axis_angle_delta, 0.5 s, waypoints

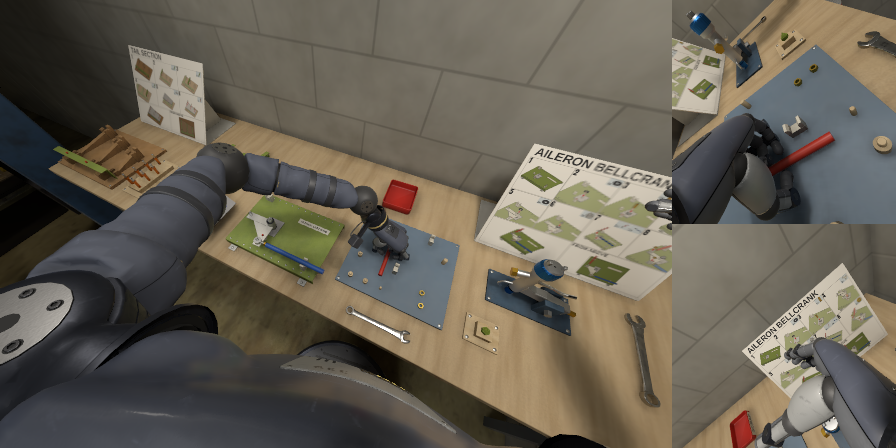R 462 -384 359, 58 69 -43, 63 -72 -29, 96, tips 15 -12 123, 21 106 124, 4 106 125, -13 107 122, -28 104 102. L 453 -43 -4, 0 0 -100, 10 99 -1, 13, tips 17 -27 106, 17 -66 108, 6 -44 74, -10 -40 66, -21 -39 59. Base. Head 17 56. Camera 119 20 612, 54 16 -83, 29 -96 0

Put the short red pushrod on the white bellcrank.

right position: 0.0 0.0 0.0
left position: 0.0 0.0 0.0; rotation: 0.71 -0.70 0.03 0.1; gripper: 0.5; thumb: 0.0 -0.4 0.0; index: 0.1 0.6 0.0; middle: 0.0 0.0 0.0; ring: 0.0 0.0 0.0; little: 0.0 0.0 0.0
base: 0.0 0.0 0.0
